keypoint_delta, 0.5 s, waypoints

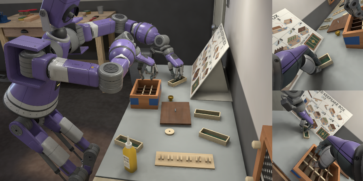R 22 544 1190, -3 100 0, 100 3 -1, 28, tips 15 26 125, 24 69 125, 7 69 125, -10 41 66. L 181 618 1317, 3 100 -4, -65 5 76, 0, tips 15 -39 124, 24 -53 126, 6 -54 125, -10 -40 62. Base. Camera 1507, -3 46 89, 100 6 0

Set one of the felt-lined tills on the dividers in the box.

R500500500495500500504500500i500500500m500500501r500500500 L500461500t502483493i498508497m500506497r500499496 B500500500
